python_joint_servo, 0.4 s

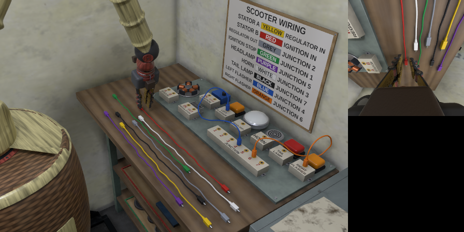R joints 79 42 35 76 50 20 67, 224 -634 54, 30 -16 -94, 23 97 -9, 21. Torso joints 386. Base. Camera -707 133 806, 58 -59 -56, -71 -71 0
arm.servo_j([1.385, 0.741, 0.612, 1.332, 0.865, 0.355, 1.176])
arm.gripper.move(0.021)
torso.move(0.386)
base.move(0.000, 0.000, 0.000)

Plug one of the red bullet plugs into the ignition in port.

arm.servo_j([1.352, 0.830, 0.590, 1.263, 0.861, 0.353, 1.199])
